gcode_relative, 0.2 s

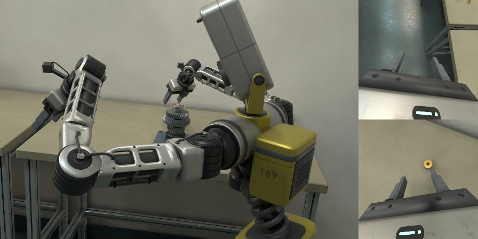R 624 -444 111, 56 -20 -80, -34 -94 0, 62. L 475 336 236, 63 17 -76, 26 -97 0, 70. Base. Camera -421 1019 635, 53 -78 -32, -81 -58 8

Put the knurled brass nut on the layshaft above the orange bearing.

T1 G91 G1 X25.7 Y-29.7 Z-23.1 A-0.1 B-0.6 C-2.0 S62.5
